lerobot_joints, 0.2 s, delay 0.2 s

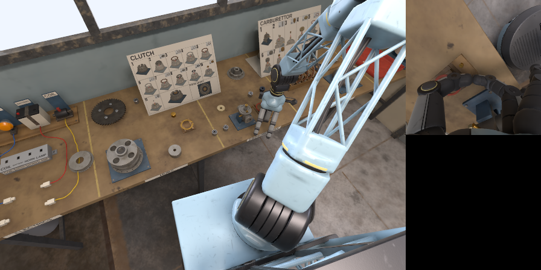R joints 49 39 19 121 -29 24 -153, 519 -296 17, 1 0 -100, -83 56 0, 0, tips 0 -14 158, 30 120 160, 0 7 160, -30 120 160. Torso joints 497. Camera 6 184 834, 51 -15 -85, -28 -96 0
{"j1.pos": 48.5, "j2.pos": 38.9, "j3.pos": 18.5, "j4.pos": 121.3, "j5.pos": -28.8, "j6.pos": 23.7, "j7.pos": -153.1, "grip.pos": 0, "thumb_x.pos": 0.0, "thumb_y.pos": -13.6, "thumb_z.pos": 157.8, "index_x.pos": 30.3, "index_y.pos": 120.3, "index_z.pos": 160.4, "middle_x.pos": 0.0, "middle_y.pos": 7.5, "middle_z.pos": 159.9, "ring_x.pos": -30.3, "ring_y.pos": 120.3, "ring_z.pos": 160.4, "t1.pos": 496.8}

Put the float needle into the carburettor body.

{"j1.pos": 48.8, "j2.pos": 38.4, "j3.pos": 18.9, "j4.pos": 121.4, "j5.pos": -28.6, "j6.pos": 24.2, "j7.pos": -153.3, "grip.pos": 0, "thumb_x.pos": 0.0, "thumb_y.pos": -12.9, "thumb_z.pos": 157.3, "index_x.pos": 30.3, "index_y.pos": 116.5, "index_z.pos": 163.5, "middle_x.pos": 0.0, "middle_y.pos": 5.9, "middle_z.pos": 159.5, "ring_x.pos": -30.3, "ring_y.pos": 116.5, "ring_z.pos": 163.5, "t1.pos": 496.8}
